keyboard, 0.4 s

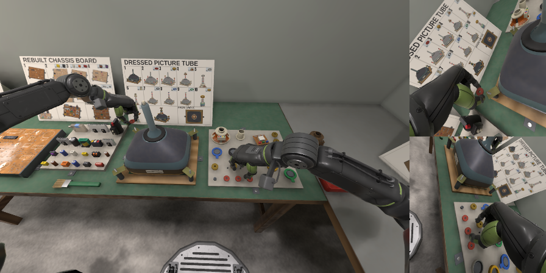R 121 463 267, 0 100 1, -74 0 67, 18, tips 15 24 125, 16 70 126, 6 43 74, -10 40 66, -22 39 60. L -305 424 485, 0 100 1, -67 1 -75, 8, tips 15 -30 124, 15 -61 126, 6 -45 62, -10 -43 56, -22 -42 50. Base. Head 2 47. Camera 523, 0 73 68, 100 0 0

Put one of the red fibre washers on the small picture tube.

R> r1 x1 L> d1 f1 s2 x8
